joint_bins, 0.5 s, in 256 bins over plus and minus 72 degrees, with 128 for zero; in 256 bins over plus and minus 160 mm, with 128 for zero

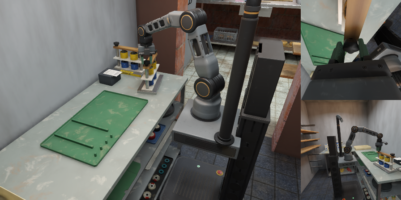R joints 23 17 97 0 66 37, 474 -171 1025, 0 1 -100, -86 -51 0, 39. Torso joints 466. Base. Camera -69 985 1575, 35 -76 -55, -92 -40 -2

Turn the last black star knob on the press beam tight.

128 128 128 128 128 233 94 128 128 128 128
